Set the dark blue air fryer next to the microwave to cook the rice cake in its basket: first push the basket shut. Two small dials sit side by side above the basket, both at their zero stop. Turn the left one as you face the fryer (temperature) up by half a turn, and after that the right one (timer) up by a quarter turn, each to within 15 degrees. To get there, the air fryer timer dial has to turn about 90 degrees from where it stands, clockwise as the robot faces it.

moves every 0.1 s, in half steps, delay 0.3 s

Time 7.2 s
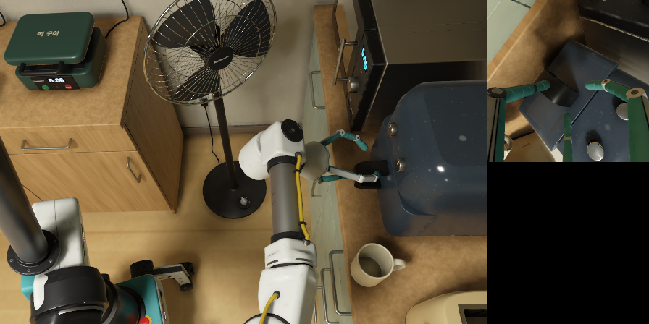C560 R558700363582554521552416514071t500458700i536521699m464520699e501648259

R460434531498514458500t500512499i492496498m508495498
R468428541497516455500t500513499i492495498m508495498
R486428545496518453500t500500501i500500501m499500501
R512436547495518451500t500499501i501500502m499501502
R533448541496516453500t500499501i504502502m496503502e470492597
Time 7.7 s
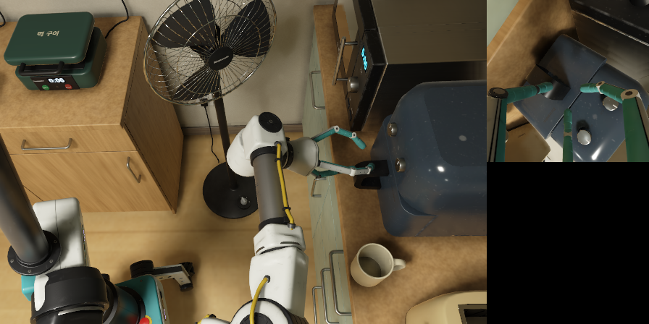C560 R555693365590541517539409512050t500466699i526515698m474515698e499643266

R549466532497514456500e474500583
R554482521498512465500e474500571
R538490512498508477500e480500547
R519494506e492504526
Re499504509
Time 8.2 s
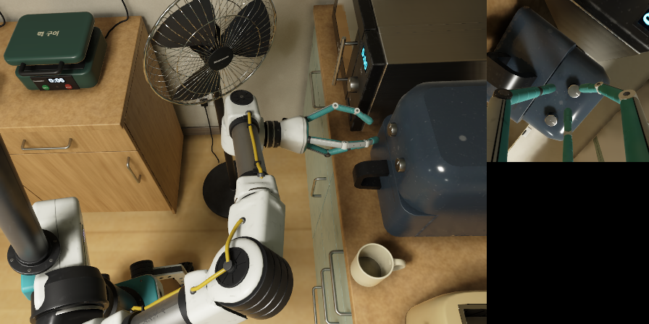C560 R559679372599510505509401512048t500469700i526515700m474515700e492639285

R499498498499500498500
hold
hold
R509498501t500502499i497498499m503498499
R517500500t500508498i490495497m510494497
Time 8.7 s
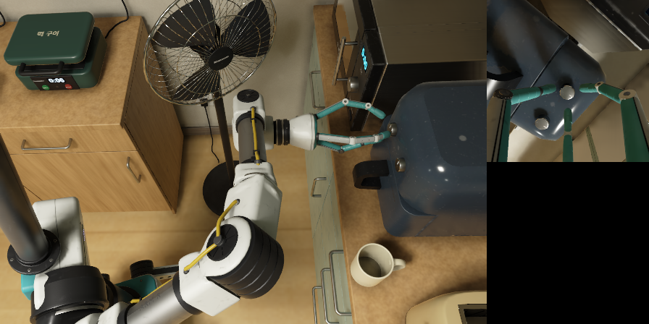C560 R564678373600500501500401512048t500469700i526515700m474515700e490638291

R525500500t500504500i497498500m503498500
R523500500t500506499i492496498m507496498
R517496500t500499501i503502501m497502501
R507496502m498501501
Ri504502502m496502502
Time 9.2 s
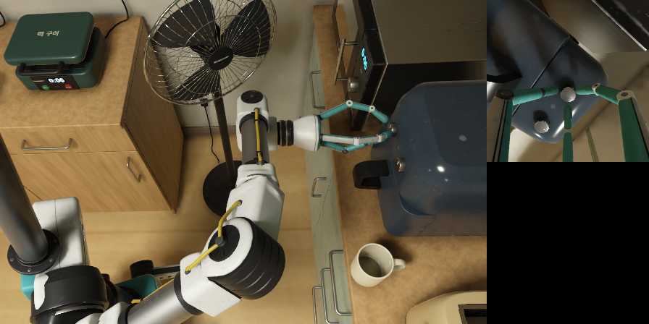C560 R567678373600500501500401513034t500475698i520511698m480511698e490639291

Rt500502501i499499501m501499501
Rt500504500i497498500m504498500
Rt500505500i495497500
Rt500505500i496497500m505498500
Rt500505500i496498500m504497500
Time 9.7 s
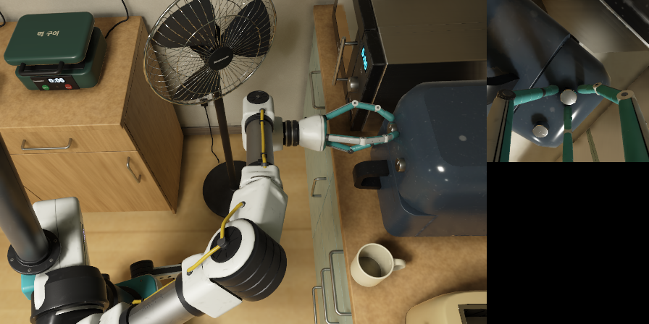C560 R569678373600500501500401512038t500475699i522513700m478513700e491640291

Rt500501500i500500499m504497500
R498498501t500505498i493496498m506496498
Rt500514495i482490493m516491493
R498498501504500501500t500516494i479488492m519489492
R496498501526500502500t500515495e503504503
R496498501553500500500i479488492m519489492e503506503
R496498501585500502500t500515495i479487492e504508501
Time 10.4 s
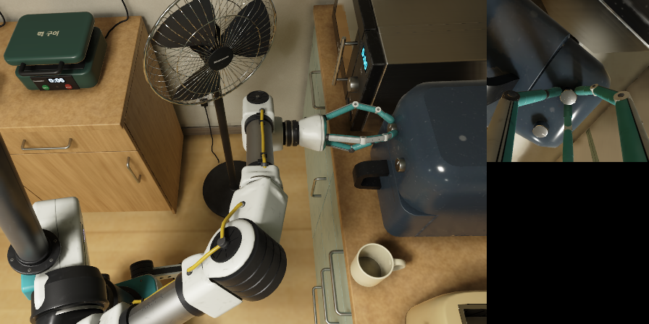C560 R569678373600500502500401512025t500482699i518510699m484510699e491640291

R496498501611500502500i478487492m520488492e508512499
R496498501626500503500t500516495e509514497
R496496501632500502500t500518494i474486490m523486490e504506501
R496498501634500502500t500520493i472484489m526485489e501506502
R496496501634500502500t500521493i471484488m526484488e503506501
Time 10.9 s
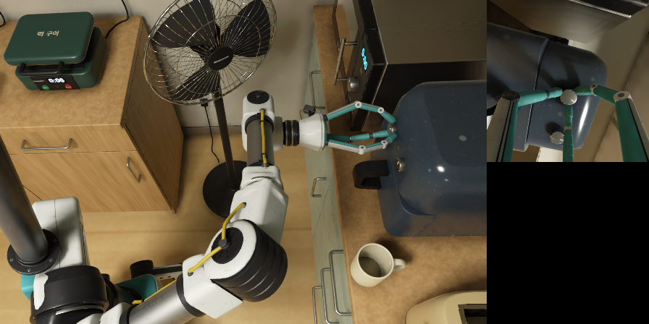C560 R569678373600500502501407464025t500482699i518510699m484510699e491640290

R498498501634500502500i472484488m526485488e499502504
R497498499634500502500m527485488e501502504
R497498499634500502500e505504502
R497498499636500501500e501504504
R497498499637500503500e503504503
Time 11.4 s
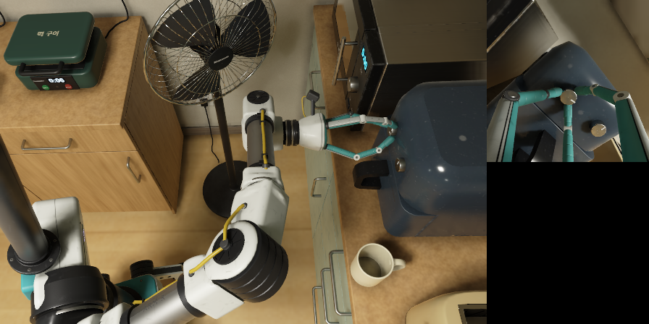C560 R569678374600500502502475403024t500482699i517510699m484509699e491640290

R497498499635500504500e503504501
R497498499635500504500e503504503
R497498499632500502500e503506501
R497498499618500503500e503504501
R497500499598500502500
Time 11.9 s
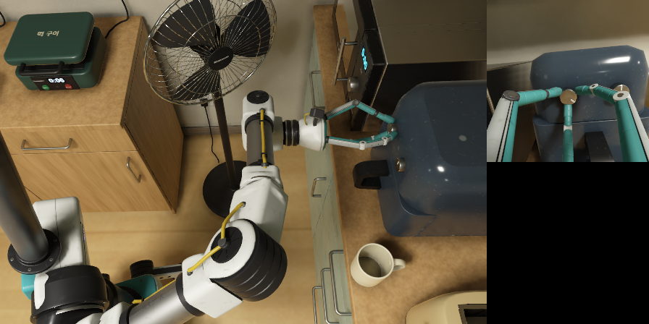C560 R569678374600500502502565424024t500482699i517509699m485509699e491640290

R497500499564500501500
R497500499
hold
hold
hold
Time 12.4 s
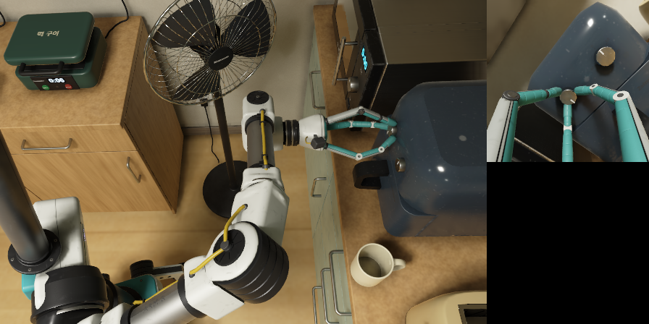C560 R569678374600500502501599485024t500482699i517509699m484509699e492641290

R496500499t500516495i479489492m521490492
R491500499t500505499i493496498m507496498
R489500500t500499500i501500500m499500500
R487498498t500499500i501501500m499501500
R480498498496500501500t500499500i502501500m499502500
R475496496492500501500t500499499i502501500m499501500
R471498483481500500500t500495500i505503500m495503500
